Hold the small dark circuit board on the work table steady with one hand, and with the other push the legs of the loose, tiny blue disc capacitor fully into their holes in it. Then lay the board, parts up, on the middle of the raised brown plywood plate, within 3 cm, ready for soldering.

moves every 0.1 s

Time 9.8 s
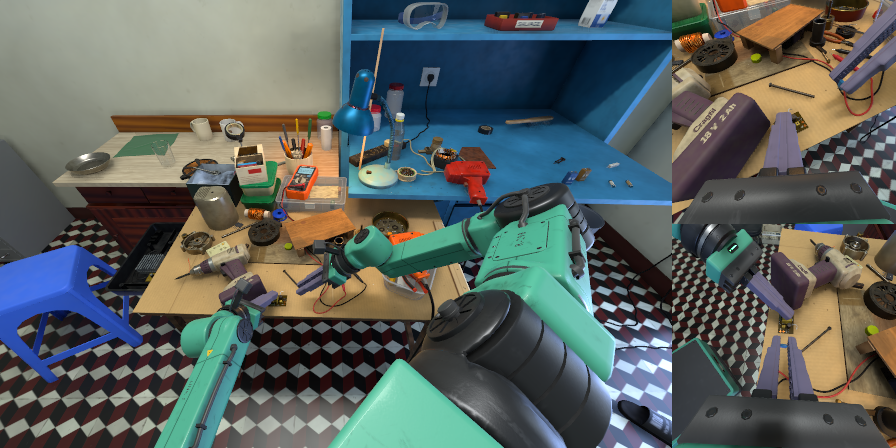C543 R476648346429571500499500600010e570562317 L458658349531559575592500462000e448604233

R500512497500494500500
hold
R500500499
hold
hold
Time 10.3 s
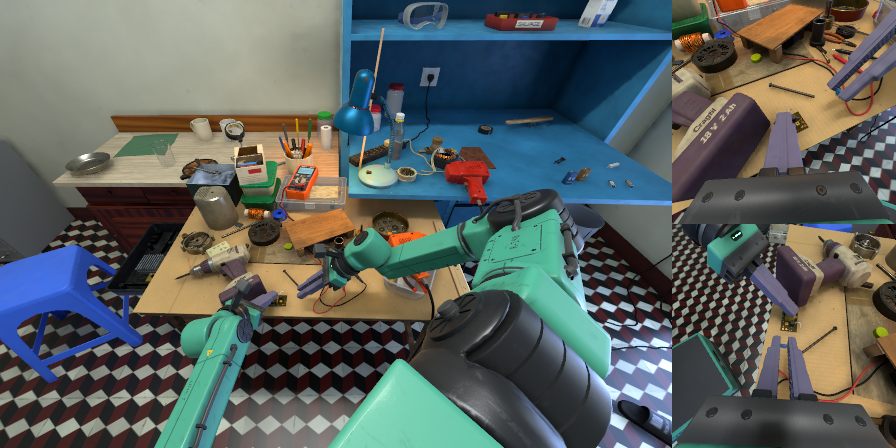C543 R476650346429571497496500600010e569565317 L458658349531559575592500462000e448604233

hold
hold
R499500500
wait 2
R492502500
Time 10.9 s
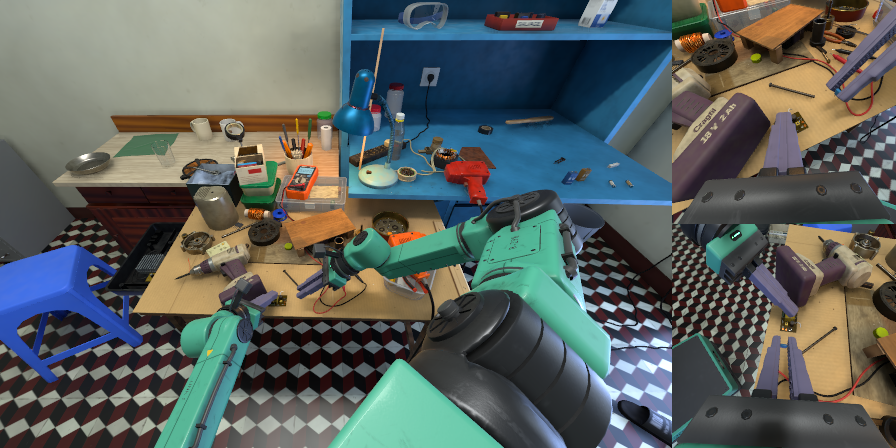C543 R475651346429571497496500600010e569565317 L458658349531559575592500462000e448604233

R484504499
R478506499500499500500
R476507499
R480509499
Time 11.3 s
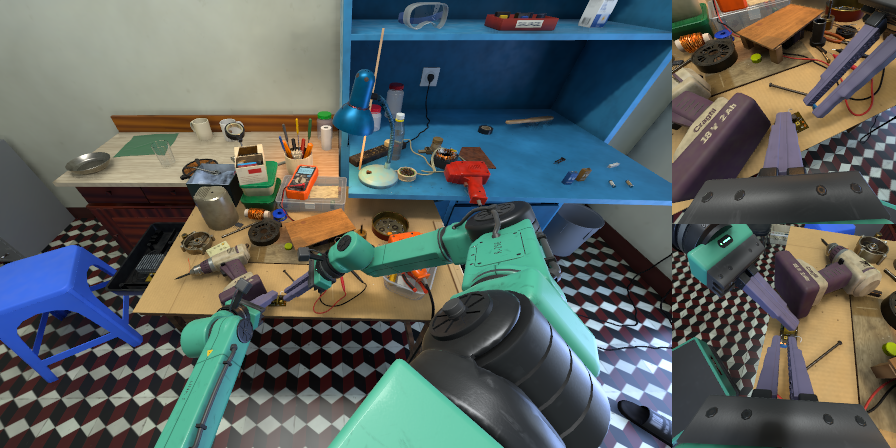C543 R466654346429570496495500600010e563571319 L458658349531559575592500462000e448604233

R487510499
R493508500
R497506500
R499503499
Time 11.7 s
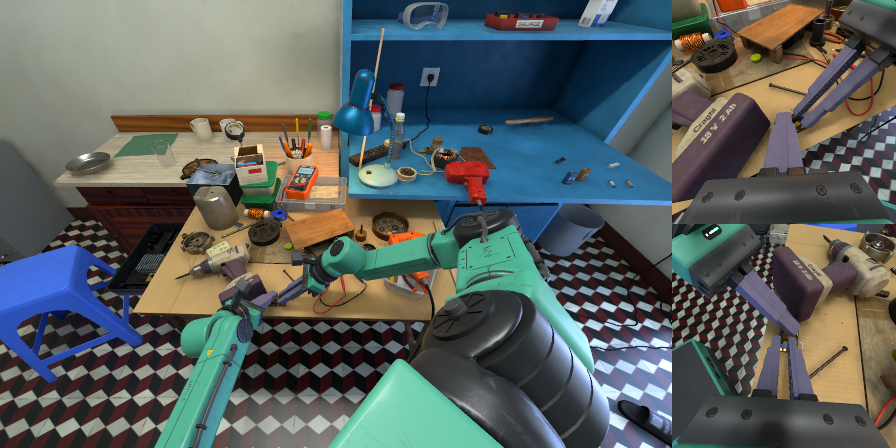C543 R463657345429570496495500600010e560575320 L458658349531559575592500462000e448604233

hold
hold
R500501499500500499504
hold
R500502500
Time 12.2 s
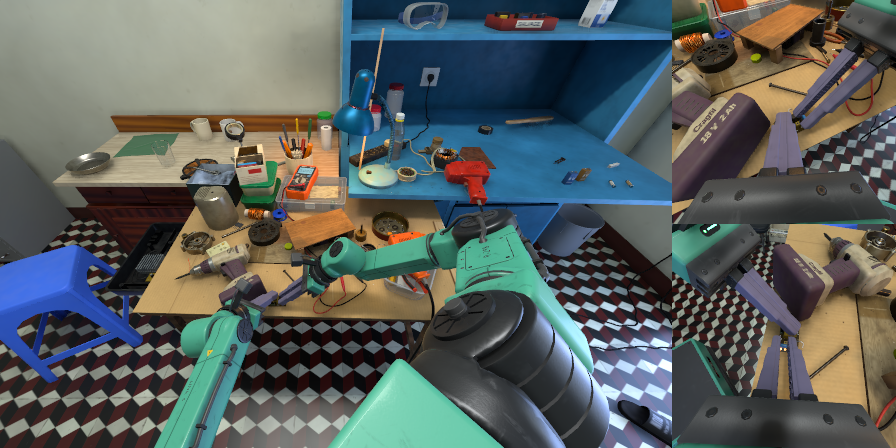C543 R463658345430571496495500600010e559576320 L458658349531559575592500462000e448604233

R501502500
R501503499e499499501
R500503499
R500502499
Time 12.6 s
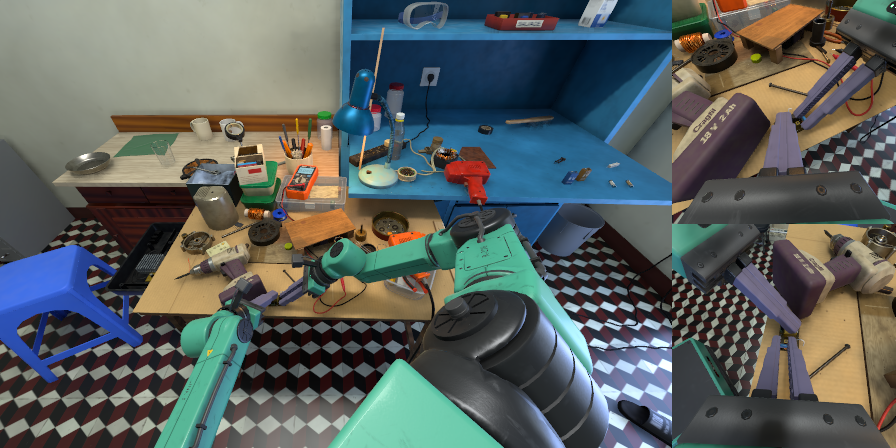C543 R463659346430571496495500600010e559576320 L458658349531559575592500462000e448604233

R500502499
hold
hold
R500500500500500500500
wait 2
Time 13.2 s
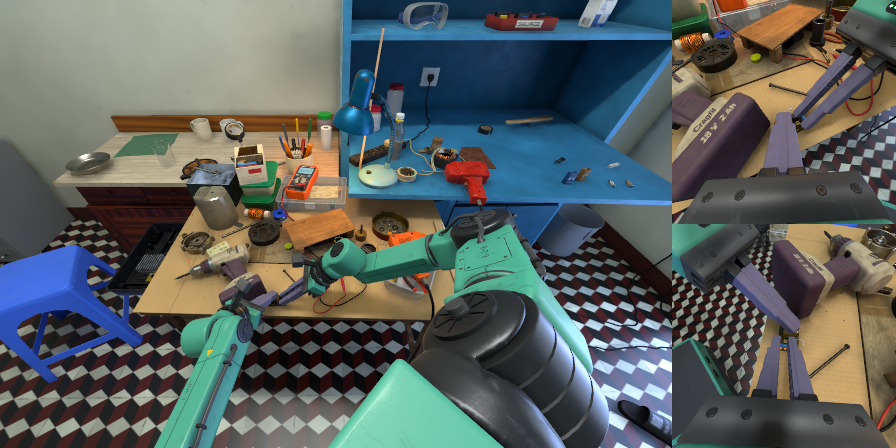C543 R463659346429571497495500600010e559576320 L458658349531559575592500462000e448604233

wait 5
R500499499500500500510
R500500499500500500509
R500501499
R500501499
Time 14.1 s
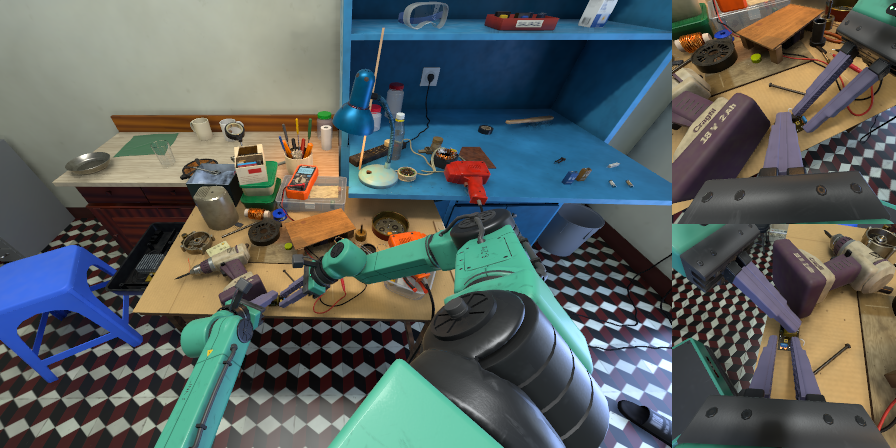C543 R464659346429571496495500600019e559576320 L458658349531559575592500462000e448604233

hold
hold
hold
R499495500500500499500
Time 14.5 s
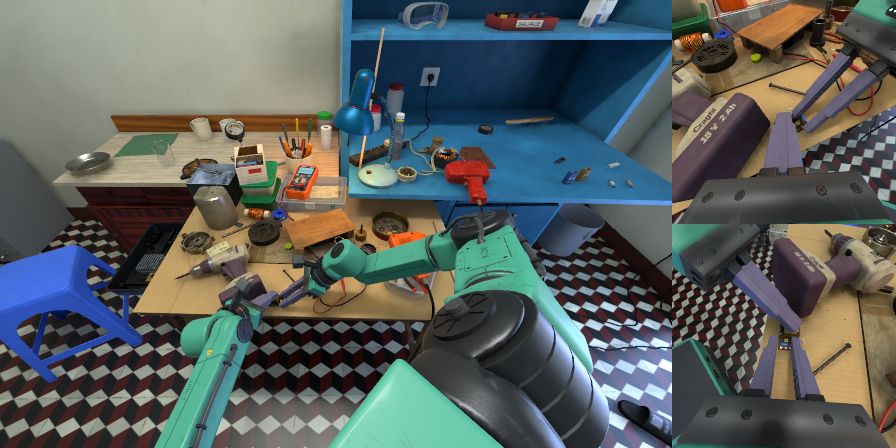C543 R464660346429571497495500600019e559576320 L458658349531559575592500462000e448604233

R499490500
R500488499500500496500
R501489498500500491495
R501492499500500488500
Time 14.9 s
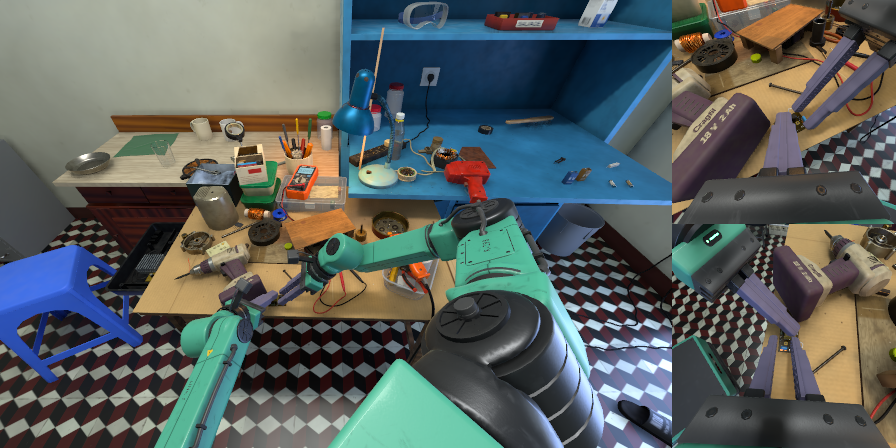C543 R463655345434575497495500600016e558571322 L458658349531559575592500462000e448604233

R503497500501501485495
R504499500501501483495
R504500500500501483497
R504500500500501483497
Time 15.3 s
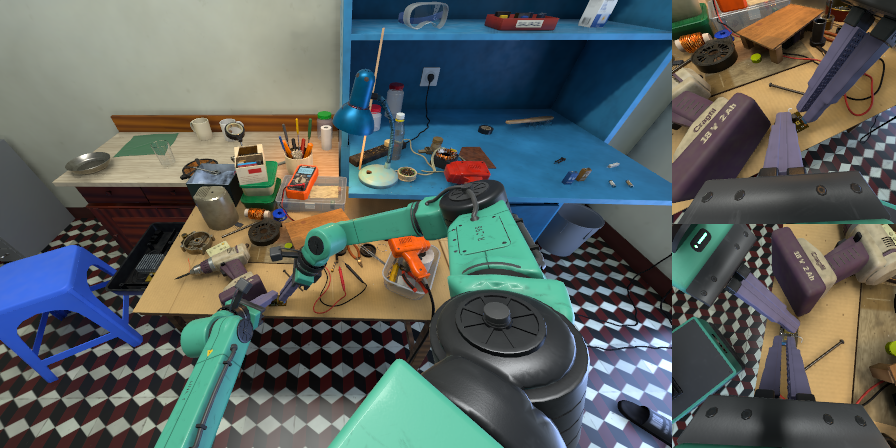C543 R465655346453588498496500600006e552566326 L458658349531559575592500462000e448604233

R503500499500501483500
R503500499501501483500
R503500499501500483500
R503500500500500483500
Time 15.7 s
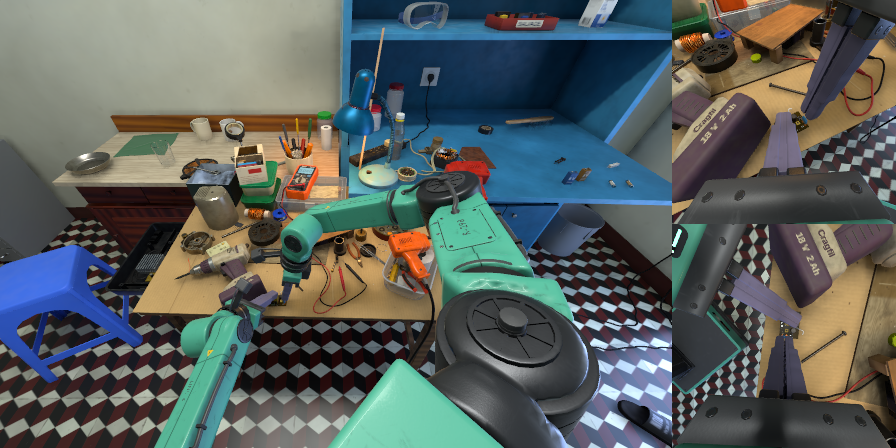C543 R467655346477597500497500600001e543565329 L458658349531559575592500462000e448604233

R503500500500501484500
R503500499501501486500
R503499499501500488500
R501499499500500493500
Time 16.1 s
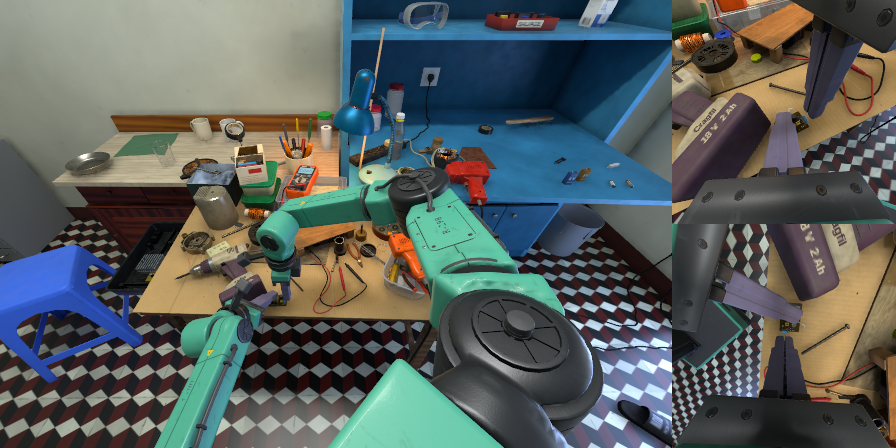C543 R468655346498600500498500600001e533564330 L459658349531559575592500462000e449604233

R500499499500500497500
hold
hold
R497501499
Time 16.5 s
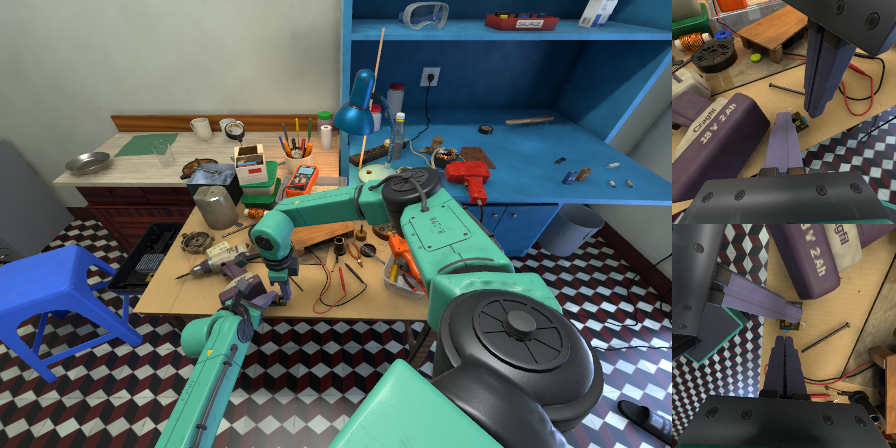C543 R468655346501600500498500600001e531564330 L459658349531559575592500462000e449604233

R494503499
R493505499
R494506500
R497505500
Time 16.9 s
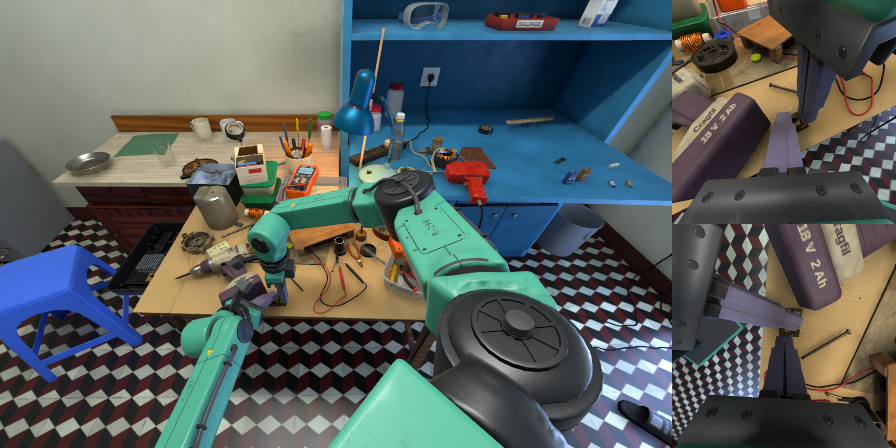C543 R466657346501600500498500600001e528566330 L459658349531559575592500462000e449604233

R499504499
R500503499
R500504499
R501506500
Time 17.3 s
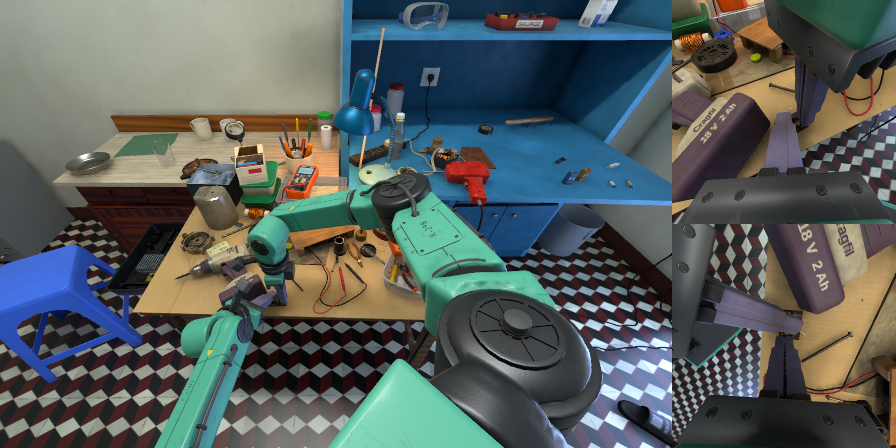C543 R465658346500600500498500600001e527566330 L459658349531559575592500462000e449604233

R503509500
R504511500500500500500
R504513500
R504512500
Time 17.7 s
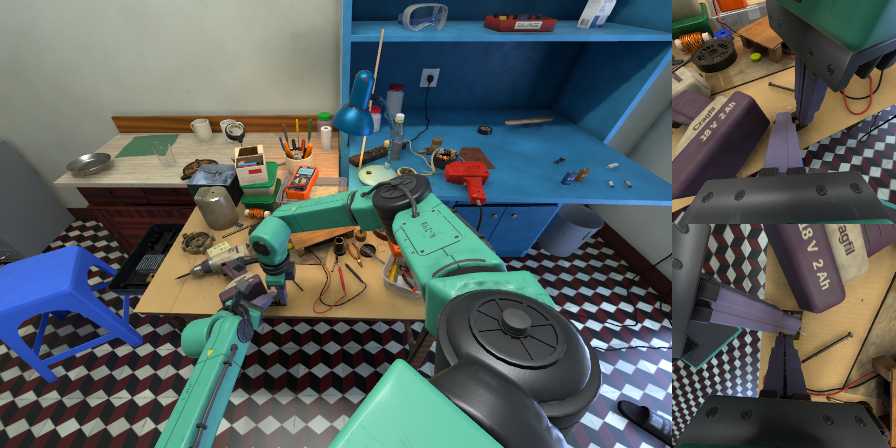C543 R465659347499600501498499600001e527567330 L458658350530559575592500462000e448604234

hold
R502508500
R501503500
R500498500
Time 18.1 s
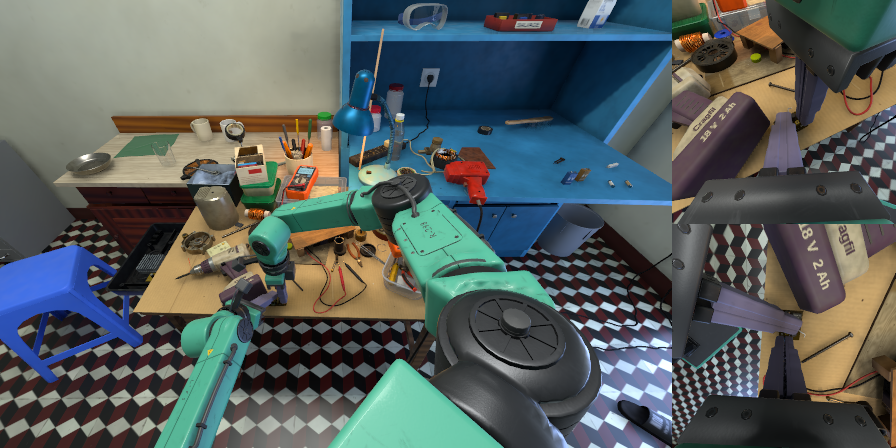C543 R465659346500600500498500600001e527567330 L458658350531559575592500462000e448604234

R500494499
R500493499
hold
hold
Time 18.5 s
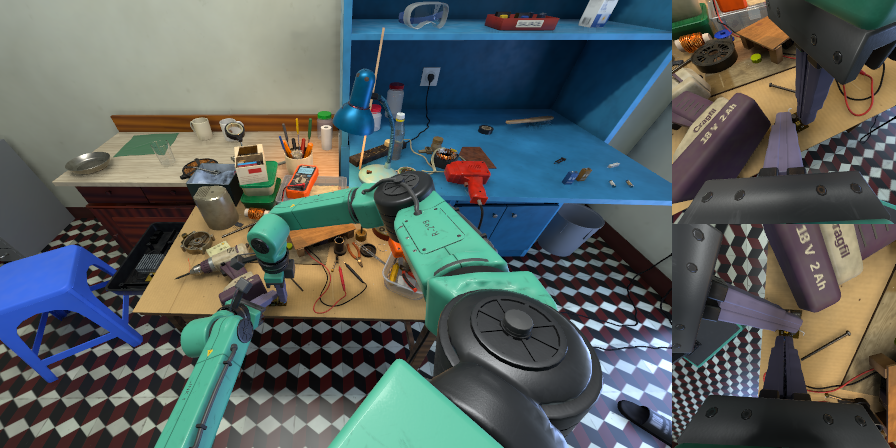C543 R465657346500600500498500600001e528566330 L459657349531559575592500462000e449604233

hold
R500498499500500505506 L499498496
R500495499500500511509 L498490493499500500510
R500494499499500516500 L496478487
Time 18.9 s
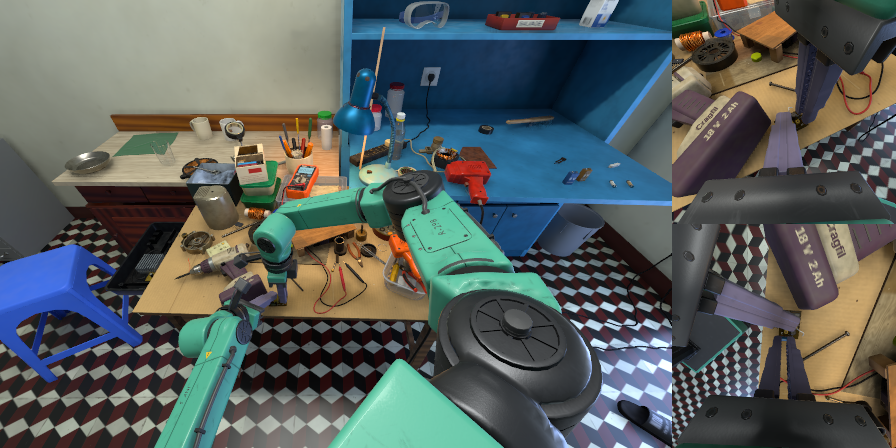C543 R466656345492600500498500600010e534565329 L458656348531560574592500462000e448605231

R499493499499500518505 L494470479500500500526
R498494499500500518500 L490467472e501514474
R497496500500499519505 L486467468500500500516e502513473
R496497501500499519500 L486467466e502510475
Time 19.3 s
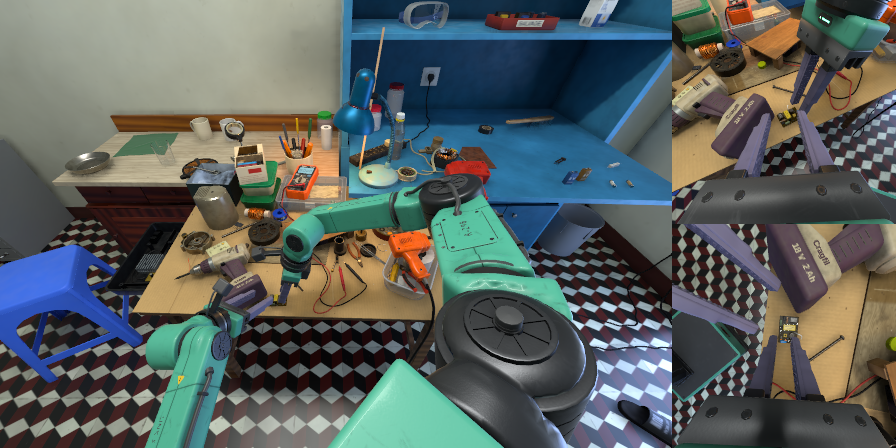C543 R464654346465594499498500600020e547566327 L454643337530560574593500462042e447611219

R496497501499500519506 L487467468500501500508e503508478
R496497500499500519500 L489473473
R496498501500500519505 L492480479
R496498501500500519500 L495489488
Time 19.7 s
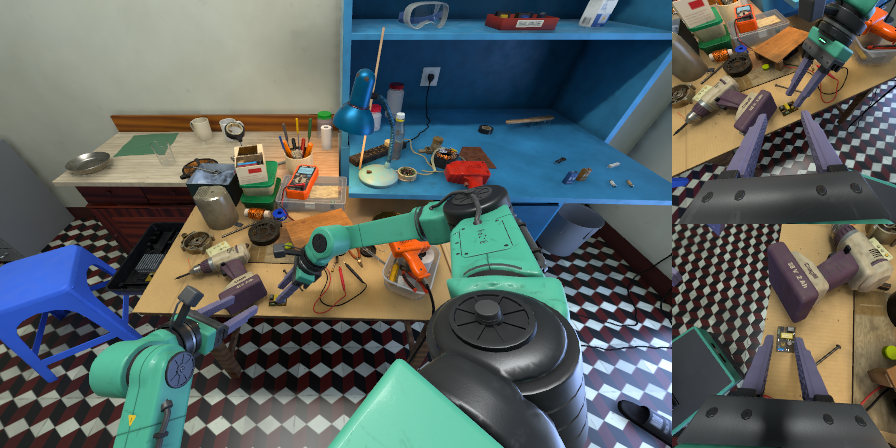C543 R463653346444583498497501600030e556569324 L450632327530560574592500462050e447613211

R497498502500500518503
R498499502500500515500 L500499499500500500500
R499499501501500511500
R499498499501500506500
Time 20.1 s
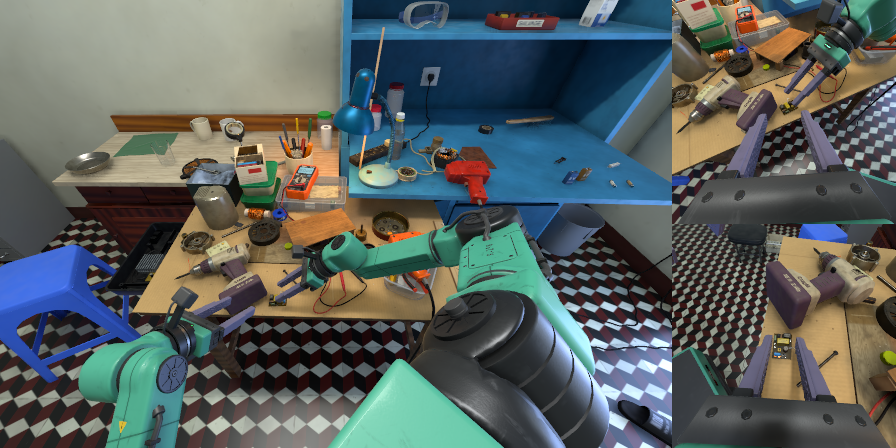C543 R462653348425566498497500600034e561575319 L449630325530560574592500462050e447613211

hold
R499499499500500501500
hold
hold
